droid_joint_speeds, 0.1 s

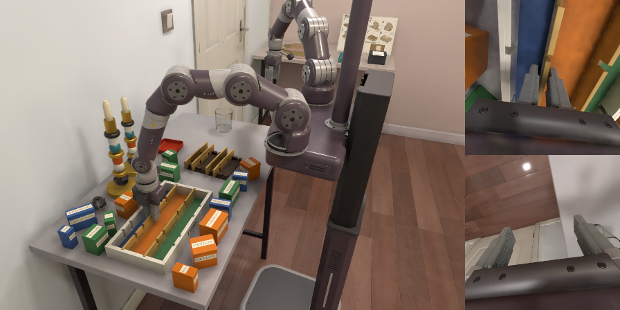R joints 51 35 18 80 0 47 -51, 354 -545 239, 0 0 -100, 0 100 0, 94. L joints 26 61 17 81 0 21 70, 450 374 34, 0 0 -100, -100 -9 0, 17. Torso joints 907. Base. Camera -157 1041 813, 36 -77 -53, -91 -42 1

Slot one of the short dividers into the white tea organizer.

[0.00, 0.00, 0.00, 0.00, 0.00, 0.00, 0.00, 0.00, 0.00, -0.11, 0.00, 0.07, 0.00, 0.04, 0.00, 0.82, 0.001, 0.000, 0.000, 0.00]
